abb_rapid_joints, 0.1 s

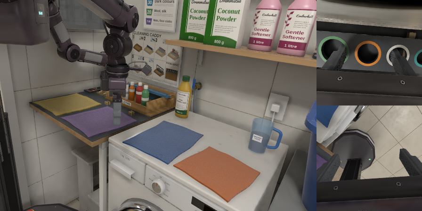R joints 95 56 -111 120 -74 -6 153, 384 -221 1044, 0 0 -100, 0 -100 0, 110. L joints 14 25 41 54 19 -78 65, 336 676 867, -14 18 -97, 77 64 1, 79. Torso joints 901. Base. Camera 367 -879 1321, 21 91 -35, 98 -19 8
T_ROB_R: MoveAbsJ [94.7,56.3,-110.8,120.3,-73.9,-6.2,152.6], vmax, fine, tool0;
T_ROB_R: g_MoveTo 110.0;
T_ROB_L: MoveAbsJ [13.5,24.8,41.2,53.9,19.3,-78.0,64.5], vmax, fine, tool0;
T_ROB_L: g_MoveTo 78.6;
Set_torso [901.0];
Set_base [0.0,0.0,0.0];

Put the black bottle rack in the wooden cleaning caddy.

T_ROB_L: MoveAbsJ [13.5,24.8,41.2,53.9,19.3,-78.2,64.4], vmax, fine, tool0;
T_ROB_L: g_MoveTo 72.6;
